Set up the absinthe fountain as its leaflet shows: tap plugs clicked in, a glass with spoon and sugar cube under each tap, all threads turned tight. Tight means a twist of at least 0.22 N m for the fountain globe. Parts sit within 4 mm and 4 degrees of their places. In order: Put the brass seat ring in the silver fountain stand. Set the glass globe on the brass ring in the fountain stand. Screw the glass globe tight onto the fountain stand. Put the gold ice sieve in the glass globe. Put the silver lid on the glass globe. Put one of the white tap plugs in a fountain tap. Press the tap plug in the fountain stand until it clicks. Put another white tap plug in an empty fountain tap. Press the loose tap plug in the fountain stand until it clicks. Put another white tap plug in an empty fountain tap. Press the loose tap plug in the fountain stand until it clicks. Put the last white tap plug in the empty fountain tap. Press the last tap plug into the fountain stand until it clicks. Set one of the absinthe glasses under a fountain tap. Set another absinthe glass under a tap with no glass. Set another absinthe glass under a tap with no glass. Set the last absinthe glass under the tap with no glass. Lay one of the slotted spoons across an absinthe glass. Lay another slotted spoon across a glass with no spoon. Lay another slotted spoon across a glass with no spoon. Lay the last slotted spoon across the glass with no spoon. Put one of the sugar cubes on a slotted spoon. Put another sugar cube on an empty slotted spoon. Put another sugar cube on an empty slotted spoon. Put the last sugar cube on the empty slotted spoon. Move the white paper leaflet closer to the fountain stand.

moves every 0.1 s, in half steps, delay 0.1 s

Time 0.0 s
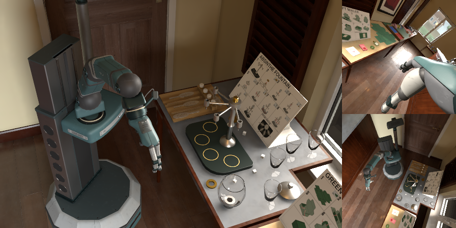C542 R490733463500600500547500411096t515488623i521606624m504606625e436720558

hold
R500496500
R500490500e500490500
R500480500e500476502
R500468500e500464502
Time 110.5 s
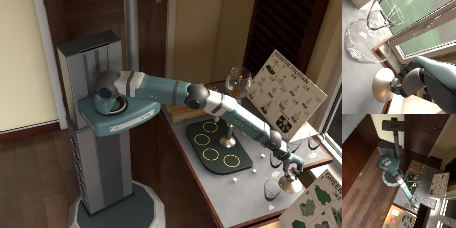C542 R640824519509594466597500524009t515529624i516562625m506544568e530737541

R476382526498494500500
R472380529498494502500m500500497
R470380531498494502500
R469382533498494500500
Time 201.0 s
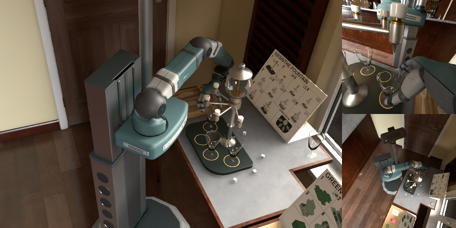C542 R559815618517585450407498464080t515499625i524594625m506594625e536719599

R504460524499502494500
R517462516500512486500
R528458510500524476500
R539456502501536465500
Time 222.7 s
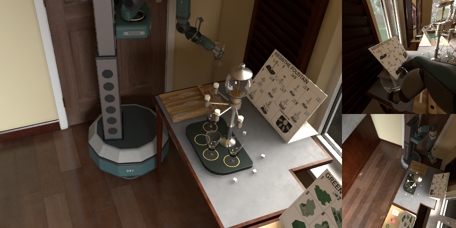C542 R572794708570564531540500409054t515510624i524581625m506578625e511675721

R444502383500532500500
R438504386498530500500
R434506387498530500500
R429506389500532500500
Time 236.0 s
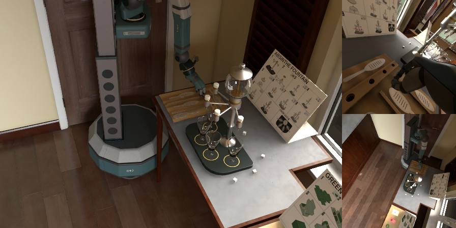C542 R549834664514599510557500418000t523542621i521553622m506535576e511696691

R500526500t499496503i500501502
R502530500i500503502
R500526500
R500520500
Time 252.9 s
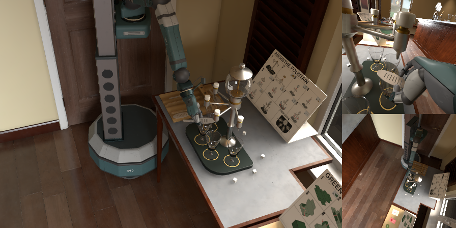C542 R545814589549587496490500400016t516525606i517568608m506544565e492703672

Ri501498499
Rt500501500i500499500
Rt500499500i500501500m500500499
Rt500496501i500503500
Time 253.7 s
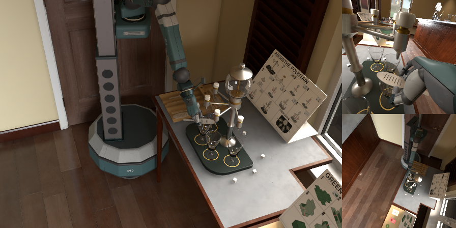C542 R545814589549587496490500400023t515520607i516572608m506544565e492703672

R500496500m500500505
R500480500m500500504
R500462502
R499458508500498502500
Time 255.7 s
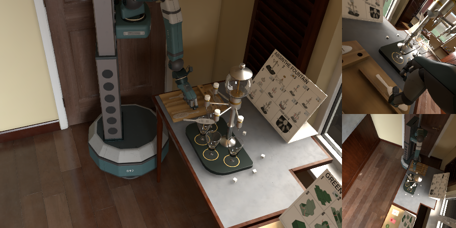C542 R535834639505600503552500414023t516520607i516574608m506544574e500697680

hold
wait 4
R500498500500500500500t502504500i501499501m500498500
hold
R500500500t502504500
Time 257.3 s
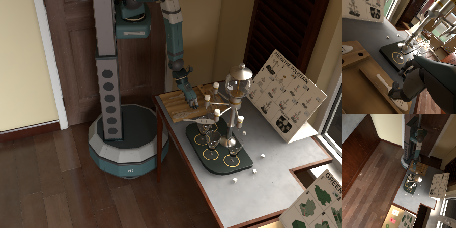C542 R535834639505600503552500414009t522531607i519571611m506539574e500697681

Rt502501502i501499501
R502502500i501499501m500498500
R501510496t502501502i501499501
R503518493i501499501
R503526495i501499501
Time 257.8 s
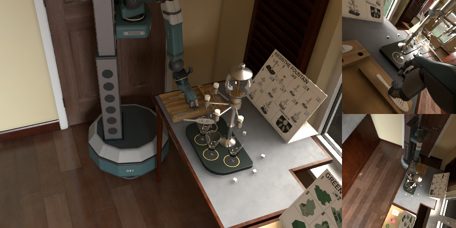C542 R535836639505600503552500414006t524532609i521570613m506536575e500698680

R502528498t502501502i501498501m500499501
R500524500
R498520500
R500514500t501501501i500498500
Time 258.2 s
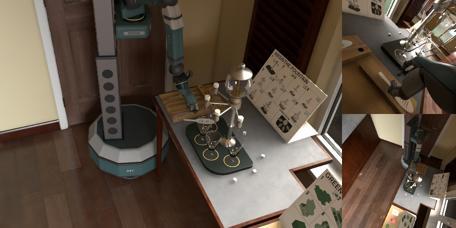C542 R536841638505600503552500414004t526533611i522568614m506535575e502703678

R500510500t501501501
R500506502t501501501
R499502504t501501501i500498500
R497500505t501501501
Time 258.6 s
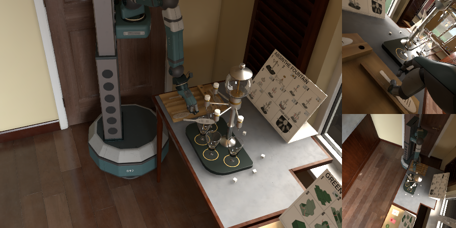C542 R536843639505600503552500414002t527534613i522566614m506535576e502705677

R499502504t501501501
R500504502t501501501i500498500
R500506500t501501501
Rt501501501
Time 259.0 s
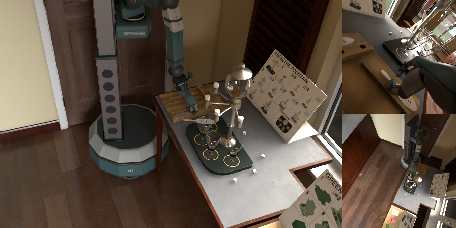C542 R536844639505600503552500414000t528534614i522564614m506535576e502706677

Rt500501501i500498500
Rt500501501
Rt500501501
Rt500501501i500498500
R494500499502504498500t500501501
R490500498501508496500t500501501
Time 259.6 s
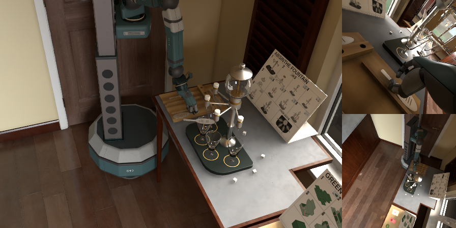C542 R535844639505600503552500414000t529536616i522561614m506535576e502706677

R483500494502508498500t500501501i500498500
R479500493500506500500t500501501
R474500492t500501501
R472500490498502502500t500501501i500498500
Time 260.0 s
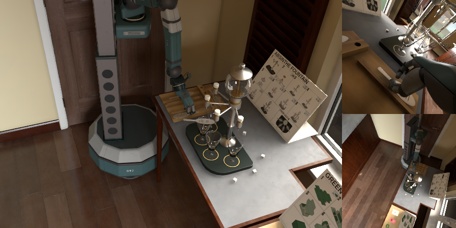C542 R532844638507600504547500412000t529537617i522559614m506535576e501706676

R472500490499500504500t500501501
R476498491499500504500t500501501
R483498493t500501501i499498500
R487500496t500501501
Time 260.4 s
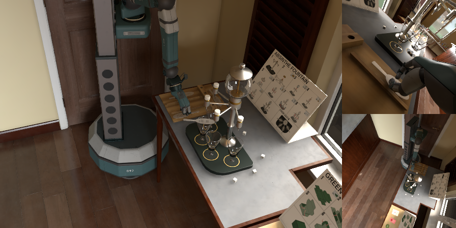C542 R527844636505600502546500411000t529538618i522557614m506535576e498705674

Rt500501501
R498500498t500501501i500498500
Rt500502501
hold
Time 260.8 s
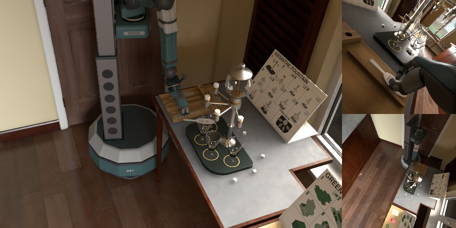C542 R525844635504600502546500411000t529539620i521555614m506535576e497705674

R500498500t493500503i499491500
R500484500t493499503
R500470500t494498503i500491500
R504468501500498500500t497498501i500496501
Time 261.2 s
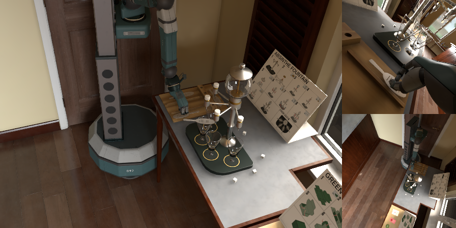C542 R525843635504600502546500411000t525539623i520549615m506535576e496704674

R511472504t498499501i500498502
R526478508500496500500t499499501i500501503
R536482513500494498500i500502503
R541486514502494498500i500504504
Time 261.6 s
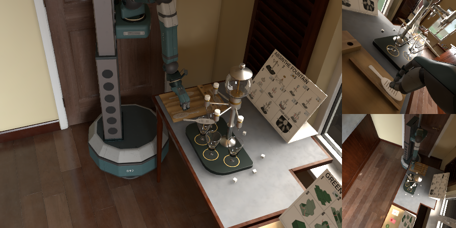C542 R528836636504600502548500412000t522535625i520547618m506535576e497699677

R541488514502494498500i500504504
R526492508i500504504
R509498505500498500500i501505503
Ri501505503
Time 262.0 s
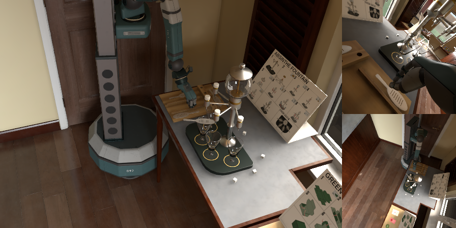C542 R535834639505600503551500414000t522535625i521552623m506535576e500697680

hold
Ri500502501
hold
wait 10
R500508500
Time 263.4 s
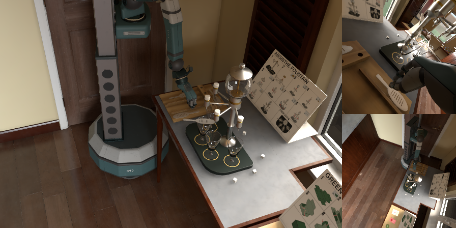C542 R535834639505600503552500414000t522535625i521557626m506535576e500697680

R502518500
R502526500
R500532502
R500526500
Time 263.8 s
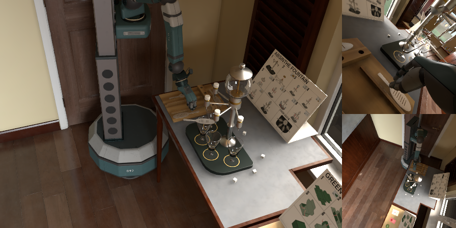C542 R535838639505600503552500414000t522535625i521557626m506535576e501700679

R500520500
R500516500
R500512500
R500508500
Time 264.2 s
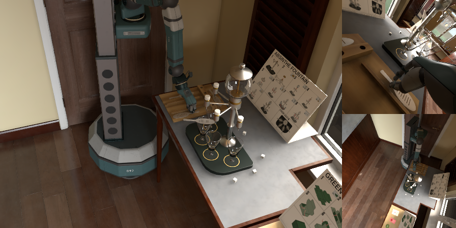C542 R535843639505600503552500414000t522535625i521557626m506535576e502705678

R498506500
hold
R500502500
Rt499501499
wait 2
R496500499502504498500
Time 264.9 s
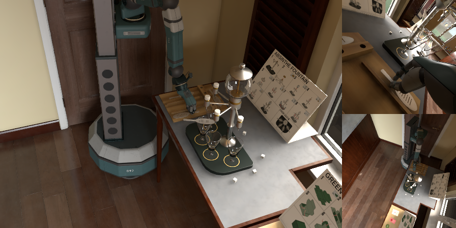C542 R535844639505600503552500414000t521536625i521557626m506535576e502706677

R490500498502508498500
R483500494502508498500
R479500493500506498500
R474500492498504500500
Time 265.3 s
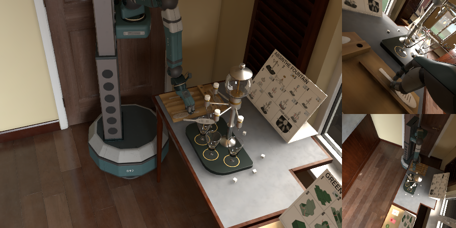C542 R533844638507600504548500412000t521536624i521557626m506535576e501706676

R470500488499502504500t501499501
R472500490499500504500t501498502
R477500493499500504500
R481500495t500498501
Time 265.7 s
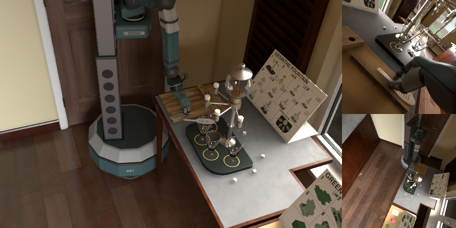C542 R528844636506600503546500411000t522536625i521557626m506535576e498706675

R487502494t498498500
Rt497498499
R498502498t497498498
Rt499499498
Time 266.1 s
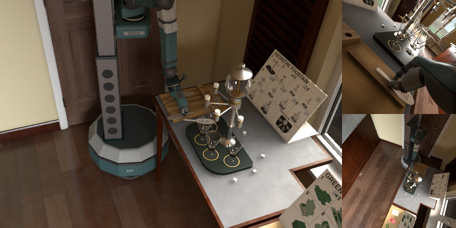C542 R525844635504600502546500411000t522535625i521557626m506535576e497705674

Rt501500498
Rt501501500
Rt500501501
R496500499500500500500
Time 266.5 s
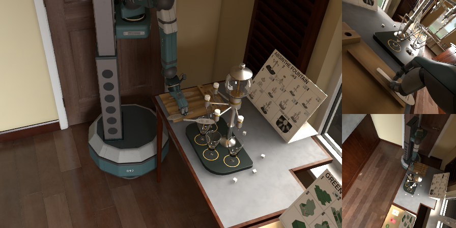C542 R525844635504600502546500411000t522535623i521557625m506535576e497705674

R491500497
R487500496498500502500t499502501
R483500494t498502502
R481500493499500504500
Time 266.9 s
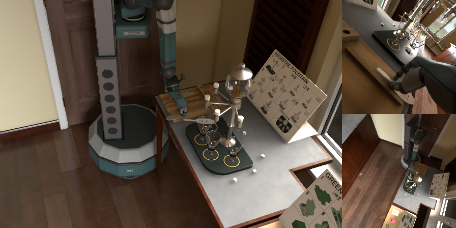C542 R523844635503600501546500411000t522536625i521557626m506535576e496705673

R478500491499498504500t497500501
R481502493t497498499
R485502494498500502500t498496498
R489502496t501492498
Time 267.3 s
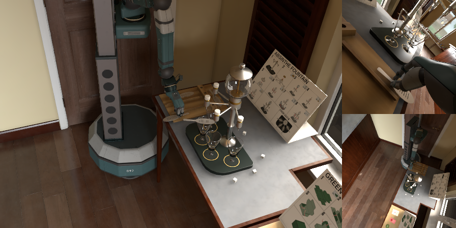C542 R519844633501600500546500411000t520538625i521557626m506535576e494705672

Rt502493497
R502500500t503496499
R509498503500498500500t501502501
R511498504t500504502
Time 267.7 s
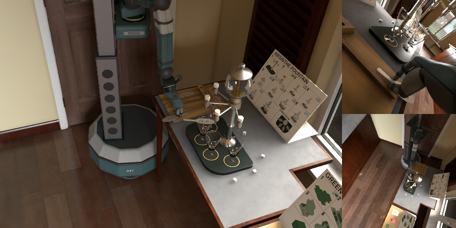C542 R518844633500600500547500411000t522531623i521557626m506535576e493705672

R506498501500498500500
Rt499503501
R500500500
hold
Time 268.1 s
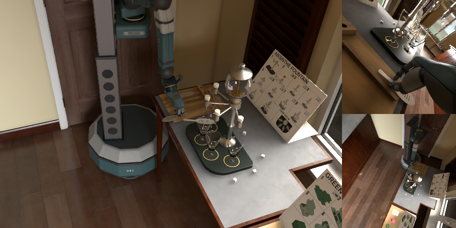C542 R519844633500600500548500412000t522535625i521557626m506535576e494705672

hold
R502484502
R502468502
R502462502
R500464500
